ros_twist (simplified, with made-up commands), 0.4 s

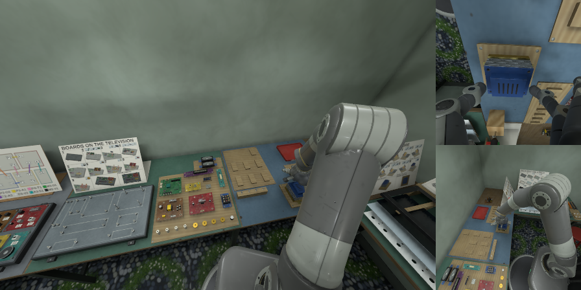R 550 -197 90, 11 -27 -96, 93 38 0, 85, tips 0 -56 176, 30 121 160, 0 52 178, -30 121 160. Base. Camera 21 173 824, 72 14 -68, 20 -98 0

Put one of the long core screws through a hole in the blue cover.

twist: {linear: {x: -0.003, y: 0.017, z: 0.030}, angular: {x: 0.04, y: 0.01, z: -0.09}}
gripper: {position: 0.062}
thumb: {thumb_x: 0.000, thumb_y: 0.030, thumb_z: -0.017}
index: {index_x: 0.000, index_y: 0.003, index_z: -0.003}
middle: {middle_x: 0.000, middle_y: -0.031, middle_z: -0.022}
ring: {ring_x: 0.000, ring_y: 0.003, ring_z: -0.002}
cmd_vel: {linear: {x: 0.000, y: 0.000}, angular: {z: 0.000}}
